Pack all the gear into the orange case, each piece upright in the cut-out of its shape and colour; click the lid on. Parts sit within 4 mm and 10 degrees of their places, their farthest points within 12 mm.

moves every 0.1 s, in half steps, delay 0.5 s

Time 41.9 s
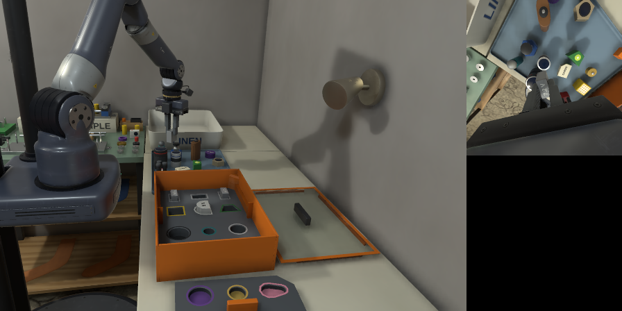C521 R452598549500600500592500461019e425481494

R545494412500538500500
R544496414498536500500
R545496412498536500500
R544498414500536500500
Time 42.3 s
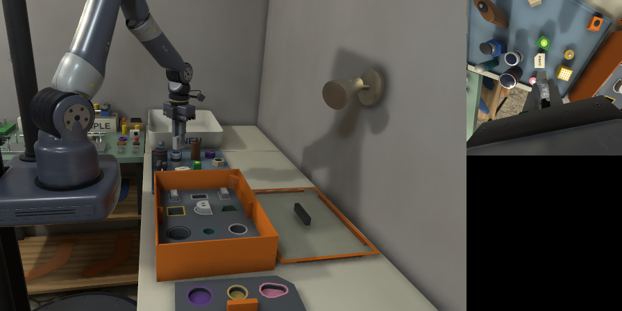C521 R461597530500600500578500437019e428477484

R544504416500536498500
R539526425499532498500
R530550437498526500500
R522566452500520500500
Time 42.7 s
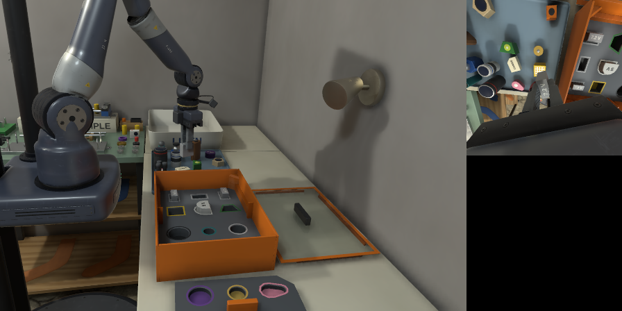C521 R471597511500600500557500418019e430474475

R517566463500514500500
R512554476498508500500
R505534489500504500500
R501520496
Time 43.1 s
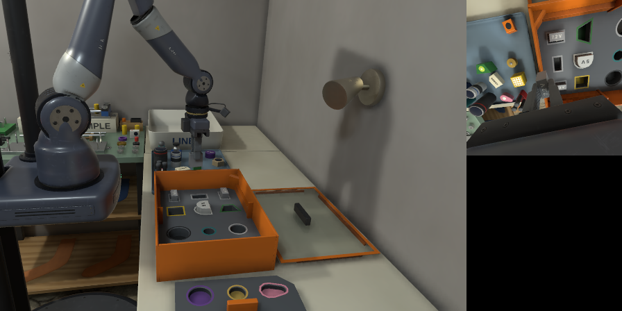C521 R480599493500600500534500406019e435474468

R500512498
hold
hold
hold
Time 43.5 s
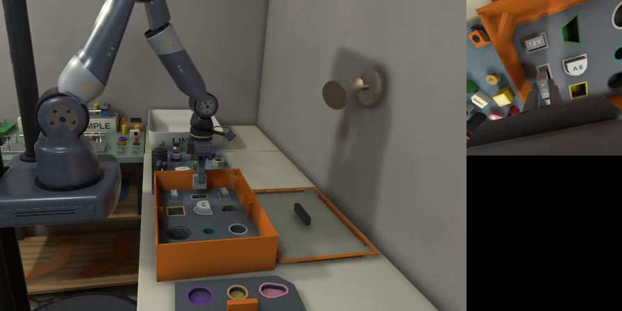C521 R484613485500600500523500403019e447480469

R499500498
R497504497
R497506497
R499508498
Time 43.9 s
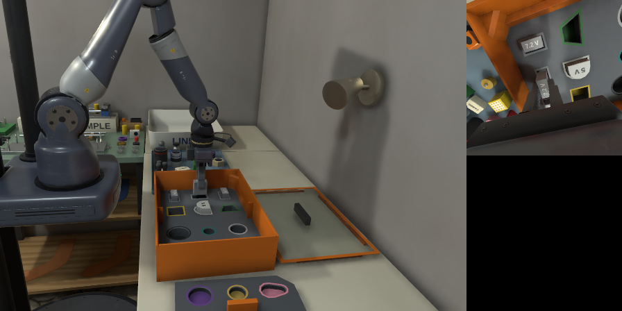C521 R484616484500600500522500402019e450482470

R499510498
R498510500
R498510500
R500508500
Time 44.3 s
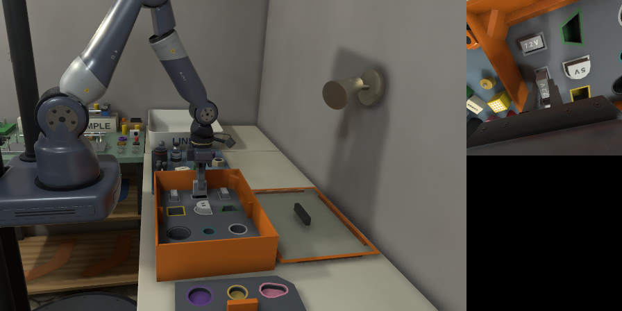C521 R484617484500600500522500402019e450482470

R500508498
R499510498
R499510498
R499510498
